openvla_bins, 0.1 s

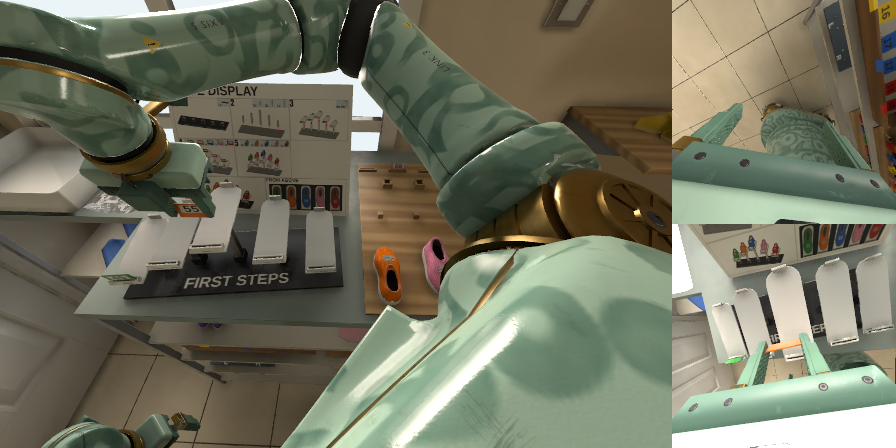R -219 -24 375, -9 40 91, 100 2 9, 43. L -322 435 468, 0 66 76, 65 -58 50, 110. Base. Head -50 49. Camera 1299, 0 -65 -76

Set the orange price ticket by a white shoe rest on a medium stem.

115 138 126 128 127 128 76 128 128 128 128 128 128 255 128 128 128 128 128
